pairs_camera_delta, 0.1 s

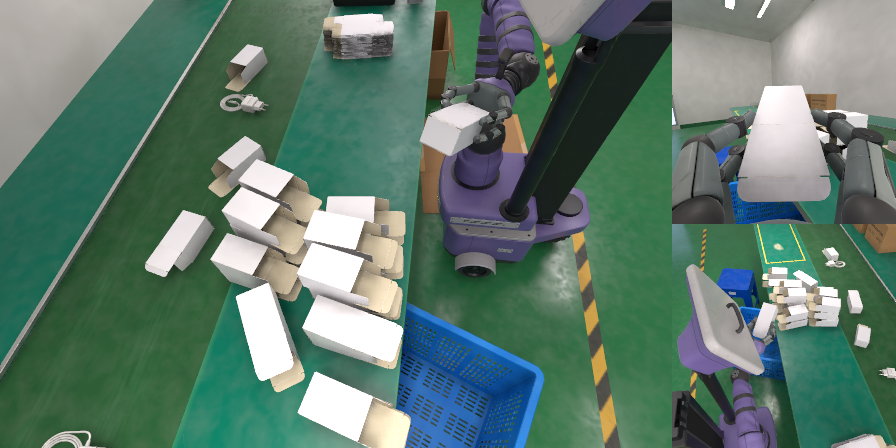R 236 -191 688, -66 57 -49, -75 -51 43, 59, tips 18 -38 146, 18 37 147, -18 37 146, -18 -38 146. Camera 1453, -12 -53 -84

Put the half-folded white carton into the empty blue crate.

position x=+31 y=+52 z=-14 rotation rx=+0.0 ry=-4.3 rz=-8.5 grip=-15 thumb thumb_x=+0 thumb_y=+4 thumb_z=-1 index index_x=+0 index_y=-7 index_z=-1 middle middle_x=+0 middle_y=-6 middle_z=-1 ring ring_x=+0 ring_y=+6 ring_z=-1
